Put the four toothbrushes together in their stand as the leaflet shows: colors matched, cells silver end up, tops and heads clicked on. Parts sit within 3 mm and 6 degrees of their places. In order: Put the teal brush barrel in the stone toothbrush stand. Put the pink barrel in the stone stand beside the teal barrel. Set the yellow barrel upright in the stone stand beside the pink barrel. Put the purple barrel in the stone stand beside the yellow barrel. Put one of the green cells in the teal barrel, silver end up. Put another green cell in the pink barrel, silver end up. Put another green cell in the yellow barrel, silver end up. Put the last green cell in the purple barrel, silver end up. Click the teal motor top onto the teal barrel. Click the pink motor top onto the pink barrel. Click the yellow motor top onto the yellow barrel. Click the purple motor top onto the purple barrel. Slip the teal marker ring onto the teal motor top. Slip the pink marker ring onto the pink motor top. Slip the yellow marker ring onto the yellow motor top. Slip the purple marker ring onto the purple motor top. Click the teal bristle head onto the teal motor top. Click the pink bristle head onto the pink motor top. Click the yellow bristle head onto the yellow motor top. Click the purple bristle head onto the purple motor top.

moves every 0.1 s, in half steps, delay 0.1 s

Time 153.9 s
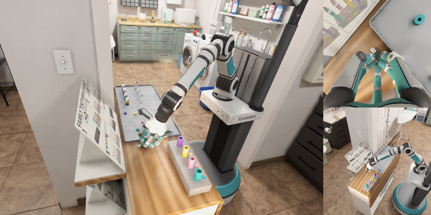C531 R493647412462592493591539515012t500486647i514495646m506510646r491514648l486496646e577543484

hold
Rm505508504
Rm505508504
Rm506508504
Rm506509504
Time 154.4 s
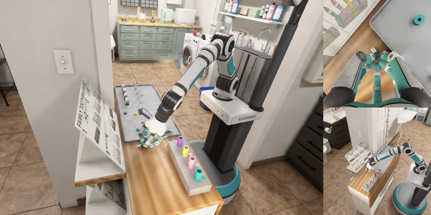C531 R493647411462592493591539515012t500486647i514495646m507510646r491512647l486496646e577543484

hold
R502498504500498500500m506509504
R500496504
R492492504500498500500
